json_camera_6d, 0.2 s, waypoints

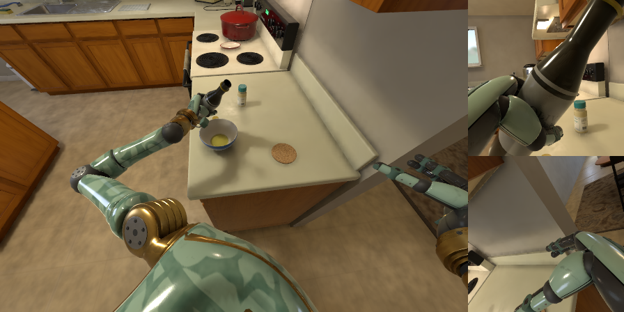R 268 13 249, -30 -62 73, 94 -8 32, 81, tips 13 -10 103, 18 89 104, 3 90 105. L -73 -178 557, 63 -12 77, 28 96 -8, 15, tips 11 -19 102, 18 -49 103, 7 -45 104. Camera 1427, 0 -57 -82
{"right": {"position": [0.268, 0.013, 0.249], "rotation": [0.134, -0.781, -0.610, 0.945, -0.085, 0.317], "gripper": 0.081, "thumb": [0.013, -0.010, 0.103], "index": [0.018, 0.089, 0.104], "middle": [0.003, 0.090, 0.105]}, "left": {"position": [-0.073, -0.178, 0.557], "rotation": [0.726, -0.263, -0.636, 0.275, 0.958, -0.082], "gripper": 0.015, "thumb": [0.011, -0.019, 0.102], "index": [0.018, -0.049, 0.103], "middle": [0.007, -0.045, 0.104]}}

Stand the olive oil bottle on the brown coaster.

{"right": {"position": [0.267, 0.013, 0.248], "rotation": [0.135, -0.780, -0.611, 0.945, -0.086, 0.317], "gripper": 0.081, "thumb": [0.013, -0.010, 0.103], "index": [0.018, 0.089, 0.104], "middle": [0.003, 0.090, 0.105]}, "left": {"position": [0.019, -0.166, 0.528], "rotation": [0.539, -0.405, -0.738, 0.346, 0.906, -0.245], "gripper": 0.000, "thumb": [0.016, -0.051, 0.090], "index": [0.017, -0.034, 0.097], "middle": [0.005, -0.034, 0.098]}}
